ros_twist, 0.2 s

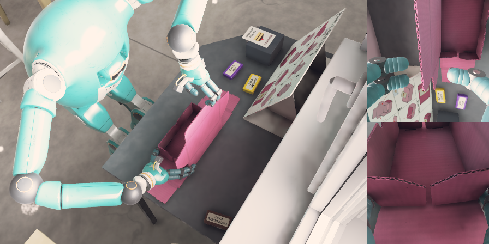R 500 -157 24, 7 87 -49, 100 -8 0, 126, tips 0 -73 145, 12 74 145, -12 74 146. L 558 -26 273, 23 -3 -97, -96 15 -24, 44, tips 0 31 130, 12 -30 130, -12 -29 130. Base. Camera 916 -529 1185, -35 38 -86, 84 53 -11

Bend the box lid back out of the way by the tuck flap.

right_twist: {linear: {x: 0.000, y: 0.000, z: 0.000}, angular: {x: 0.00, y: 0.00, z: 0.00}}
right_gripper: {position: 0.115}
right_thumb: {thumb_x: 0.000, thumb_y: 0.000, thumb_z: 0.000}
right_index: {index_x: 0.000, index_y: 0.000, index_z: 0.000}
right_middle: {middle_x: 0.000, middle_y: 0.000, middle_z: 0.000}
left_twist: {linear: {x: 0.099, y: -0.028, z: -0.100}, angular: {x: -0.02, y: -0.03, z: 0.35}}
left_gripper: {position: 0.043}
left_thumb: {thumb_x: 0.000, thumb_y: 0.000, thumb_z: 0.000}
left_index: {index_x: 0.000, index_y: 0.000, index_z: 0.000}
left_middle: {middle_x: 0.000, middle_y: 0.000, middle_z: 0.000}
cmd_vel: {linear: {x: 0.000, y: 0.000}, angular: {z: 0.00}}
